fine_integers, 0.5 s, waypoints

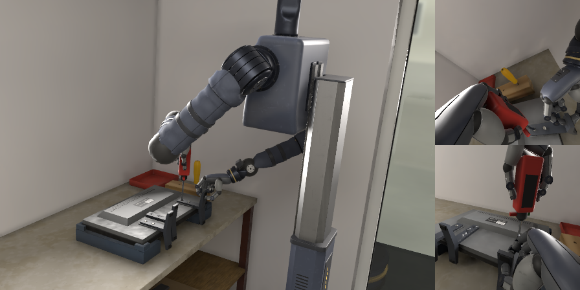R 358 -118 119, 14 60 -79, 97 8 24, 1, tips 19 34 107, 19 55 109, 6 45 63, -10 43 56, -22 41 51. L 447 -118 240, -2 -1 -100, -34 94 -1, 35, tips 22 -22 124, 19 -74 125, 3 -71 125, -13 -66 121, -28 -69 109. Base. Camera -423 1335 794, 43 -86 -27, -88 -47 7
35843,-11792,11890,-17634,-20754,-8315,142,1872,3353,10725,1857,5480,10882,639,4509,6295,-987,4281,5590,-2175,4149,5109,44721,-11829,23965,5315,-30771,163,3499,2191,-2245,12395,1930,-7417,12521,335,-7070,12510,-1254,-6597,12127,-2788,-6905,10930,0,0,0

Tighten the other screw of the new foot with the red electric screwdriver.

35894,-11819,11859,-17628,-20769,-8314,1768,1795,2241,10677,1723,6860,10787,638,4409,6996,-987,3981,5890,-2074,3849,5409,44699,-11898,24422,9044,-29895,78,2106,545,-5049,11387,2048,-5465,12034,412,-6526,12372,-1184,-6206,11988,-2781,-6892,10928,0,0,-3
